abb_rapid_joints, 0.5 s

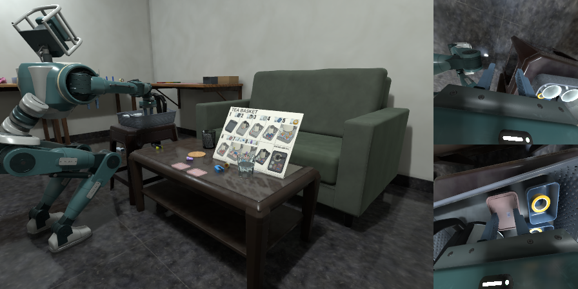R joints 84 2 -84 44 -99 90 140, 595 -31 553, 0 0 -100, -99 13 0, 32. L joints 84 63 -73 126 95 -101 -35, 359 242 637, 0 0 -100, 99 -15 0, 45. Torso joints 19. Base. Camera -555 -1354 817, 81 53 -26, 55 -84 -1
T_ROB_R: MoveAbsJ [84.0,1.5,-83.8,44.1,-98.7,89.8,139.8], vmax, fine, tool0;
T_ROB_R: g_MoveTo 32.4;
T_ROB_L: MoveAbsJ [84.5,62.6,-73.1,125.9,95.0,-101.3,-34.9], vmax, fine, tool0;
T_ROB_L: g_MoveTo 45.1;
Set_torso [19.3];
Set_base [0.0,0.0,0.0];

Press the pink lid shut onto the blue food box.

T_ROB_R: MoveAbsJ [82.7,1.3,-84.3,43.3,-99.2,88.5,139.3], vmax, fine, tool0;
T_ROB_L: MoveAbsJ [84.4,62.4,-73.1,125.7,95.0,-101.3,-35.0], vmax, fine, tool0;
